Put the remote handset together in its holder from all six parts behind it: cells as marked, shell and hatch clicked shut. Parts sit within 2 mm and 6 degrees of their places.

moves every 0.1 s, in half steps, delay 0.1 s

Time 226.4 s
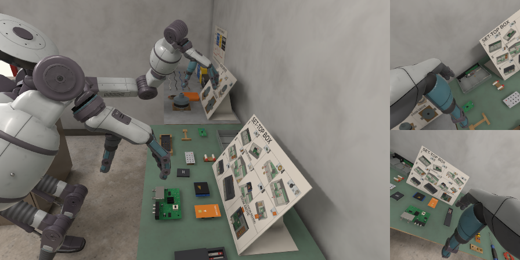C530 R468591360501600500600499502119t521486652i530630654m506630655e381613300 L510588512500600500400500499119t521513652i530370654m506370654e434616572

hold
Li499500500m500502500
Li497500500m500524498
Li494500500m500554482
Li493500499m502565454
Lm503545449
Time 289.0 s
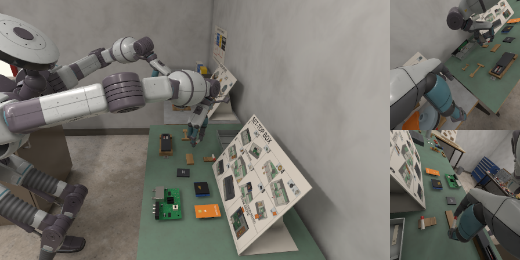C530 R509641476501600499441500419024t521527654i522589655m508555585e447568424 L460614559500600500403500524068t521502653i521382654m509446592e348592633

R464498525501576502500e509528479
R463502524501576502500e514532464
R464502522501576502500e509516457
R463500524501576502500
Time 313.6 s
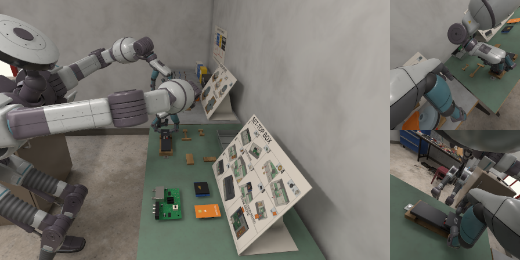C530 R469651505494600493401494488024t524528634i525587636m509555581e450580422 L460614559500600500403500524068t521502653i521382654m509446592e348593633

hold
R502502499
R504512502490498507500e500526524
R507520503482498513500e503552549
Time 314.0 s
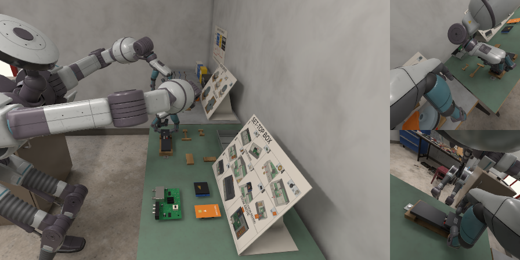C530 R469651505494600493401493488024t524528634i525587636m509555581e450580422 L460614559500600500403500524068t521502653i521382654m509446592e348593633

R505526507484498511500e501554543
R502520503e503540518
R498510497e503526498
R494502492e504518488
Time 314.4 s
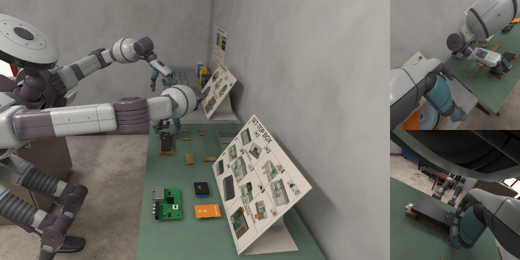C530 R470655506488598484402486488024t524527634i525587635m509555581e450590428 L460614559500600500403500524068t521502653i521382654m509446592e348593633

R494502492e504514488
R494500495e504518488
R494502495499500496500e503518483
R494504495500500493500e503514483
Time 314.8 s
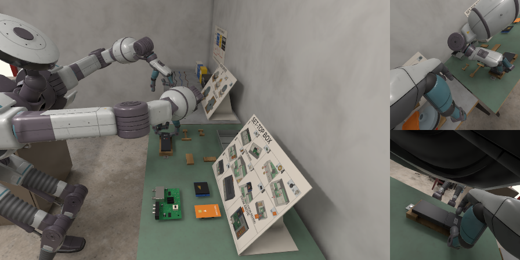C530 R470655505489598484402487488024t523527634i525587636m509555581e451593426 L460614559500600500403500524068t521502653i521382654m509446592e348593633

R495506496501500492500
R497508500501500492500
hold
hold
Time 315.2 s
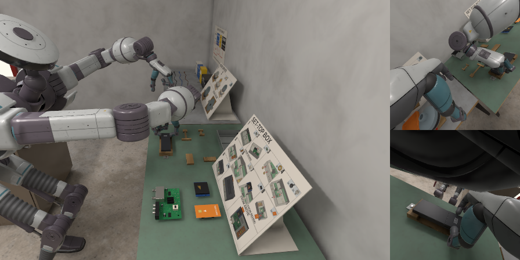C530 R470656504495599485401493488024t524527634i525587636m509555581e451594424 L460614559500600500403500524068t521502653i521382654m509446592e348593633

hold
R499506498
R500510500t501506498i500493497
R500518500t501509498i501491497m500500499
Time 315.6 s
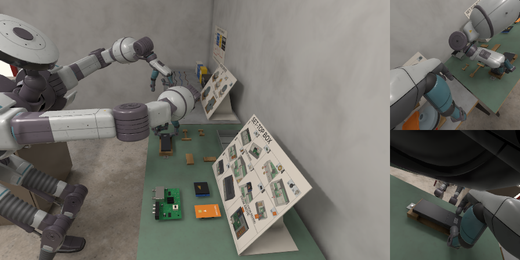C530 R470656504496599485401494488024t524527634i525587636m509555581e451594423 L460614559500600500403500524068t521502653i521382654m509446592e348593633

R498524501i501490497m500501498
R498528501
R499532498
R500534500
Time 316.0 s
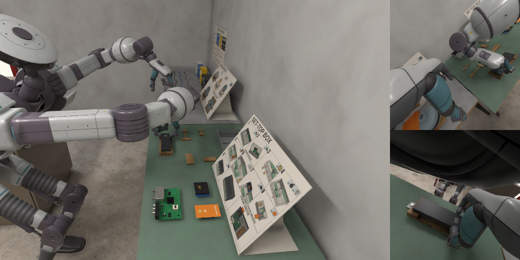C530 R470657504495599485401494488025t524527634i525587634m509556579e451595424 L460614559500600500403500524068t521502653i521382654m509446592e348593633

R500532500
hold
hold
R499514498
R499502498
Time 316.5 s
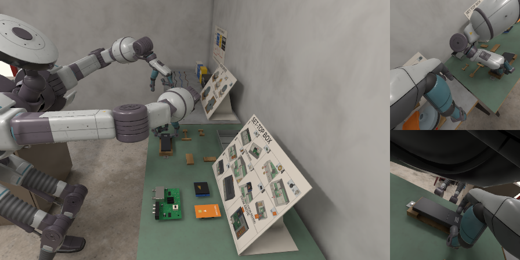C530 R470658505496599485401494488025t525527632i525588634m509556579e451595424 L459614559500600500403500524068t521502653i521382654m509446592e348593633

R500496500
R500492500
hold
hold
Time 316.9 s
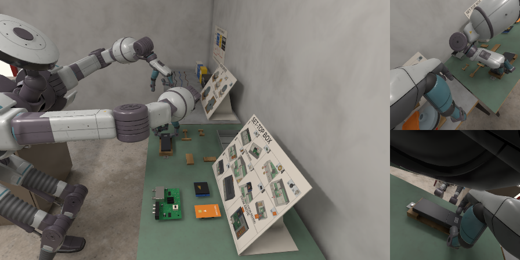C530 R470657504495599485401493488024t524527634i525587636m509556579e451595424 L460614559500600500403500524068t521502653i521382654m509446592e348593633

hold
R500504500
R500510500t500507498i501493498m500500499
Rt500502499i500498499m500500499
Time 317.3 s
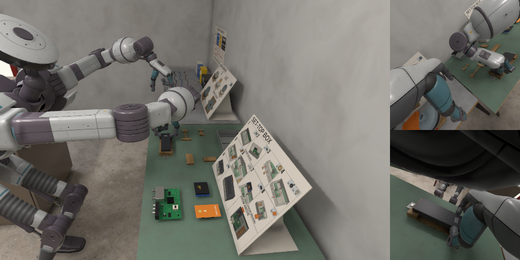C530 R470657504495599484401493488024t524527634i525587636m509556579e451595424 L460614559500600500403500524068t521502653i521382654m509446592e348593633

Rt500499500i500500501m500500501
Ri500501500m500500501
Rt500498500i500501500
Ri500501500
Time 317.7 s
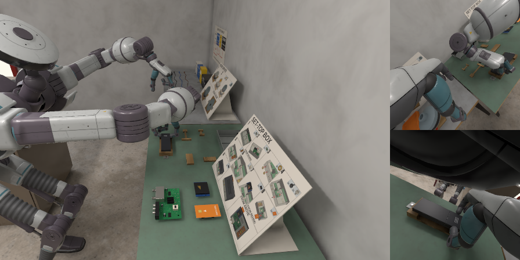C530 R470658504495599485401493488026t524526634i525588635m509556580e451595424 L460614559500600500403500524068t521502653i521382654m509446592e348593633

Rt500497500i499503500
Rt499494505i499507503m500499504
R500502500t499496504i499507503m500498508
Rt500499501i500503501m500499509
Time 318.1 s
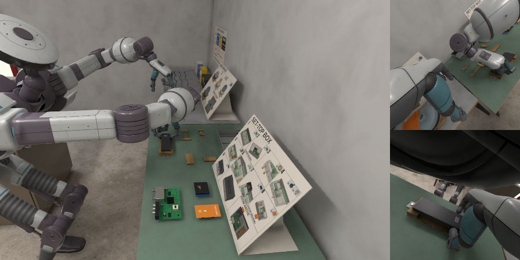C530 R470658504495599485401493488033t524521637i524594637m509555582e451595424 L460614559500600500403500524068t521502653i521382654m509446592e348593633

R500498500t500502498i500499500m500500507
R500482500m500500505
R500464500t499499502i499501503
R500446500t499498503i499502504m500500502
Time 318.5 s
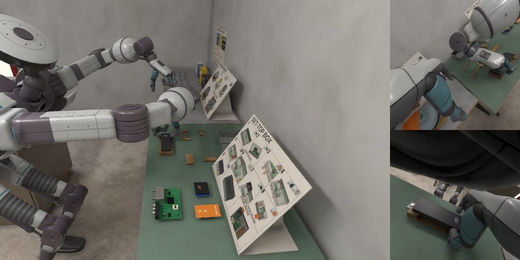C530 R470656504495599485401493488032t523522636i524594638m509554591e451595424 L460614559500600500403500524068t521502653i521382654m509446592e348593633

R500440500i499502504
R500444500t500499503
R500456500
R500476500
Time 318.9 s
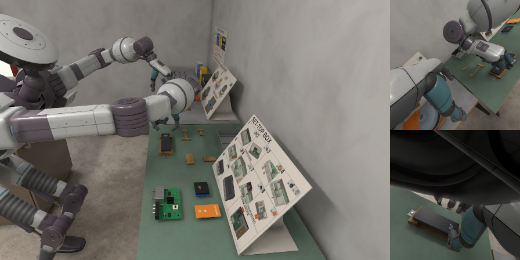C530 R469645504495599485401493488036t523519640i523597643m509554593e451589423 L460614559500600500403500524068t521502653i521382654m509446592e348593633

R500492500
hold
hold
R499472498t499498502i499501502e495460503
R495442493t499495508i499504508e489430495
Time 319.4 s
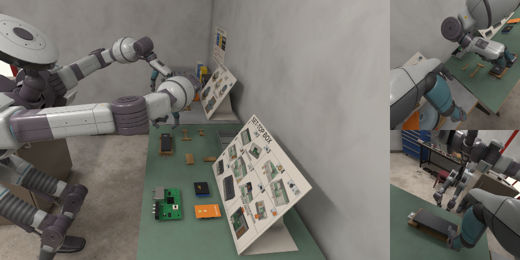C530 R469643504495599485401493488036t523519641i523597643m509554593e451587423 L460614559500600500403500524068t521502653i521382654m509446592e348593633

R480410475t499493511i499506511e484400474 Le500500500
R461404454t499492508i500505507e483404444
R453408440t500492504i500510504
R453426440t503492501i500509501
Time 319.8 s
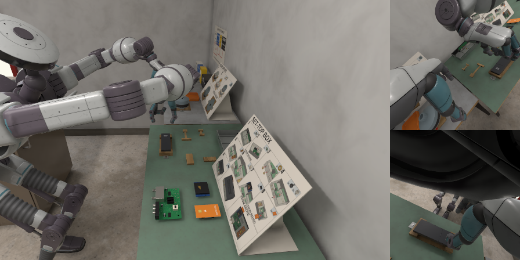C530 R466628500496599484401494488048t521511652i522604654m509554593e448570418 L460614559500600500403500524068t521502653i521382654m509446592e348593633

R464450452t503493500
R473466468t500496500
R484482484t498499500
R494494495498500501500t498500500
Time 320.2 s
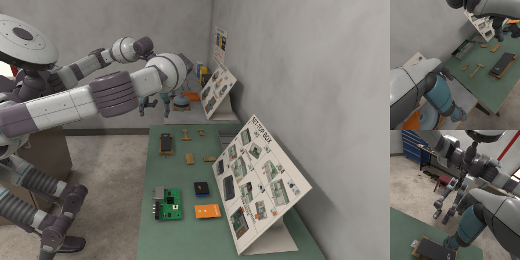C530 R458616490496599485401494488061t524503653i521613655m509554593e446562405 L460614559500600500403500524068t521502653i521382654m509446592e348593633

hold
hold
hold
hold
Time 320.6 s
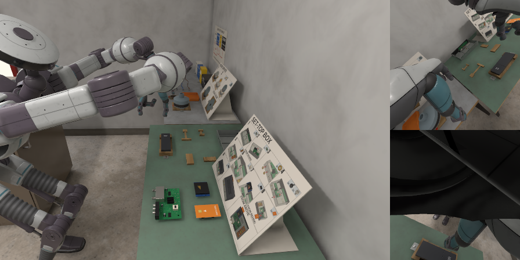C530 R457615489496599484401494488061t522503653i521613655m509554593e446562405 L460614559500600500403500524068t521502653i521382654m509446592e348593633

hold
hold
hold
hold
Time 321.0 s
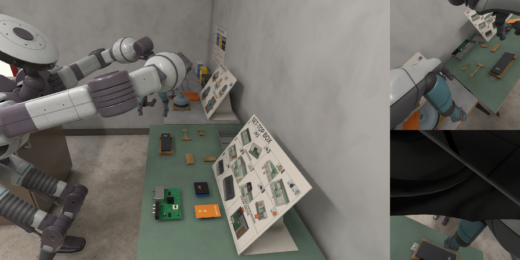C530 R457615489496599484401494488061t522503653i521613655m509554593e446562405 L460614559500600500403500524068t521502653i521382654m509446592e348593633

hold
hold
hold
hold
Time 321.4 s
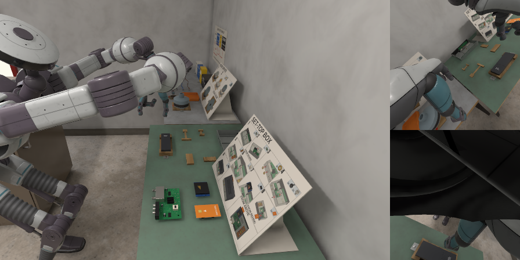C530 R457615489496599484401494488061t522503653i521613655m509554593e446562405 L460614559500600500403500524068t521502653i521382654m509446592e348593633

done
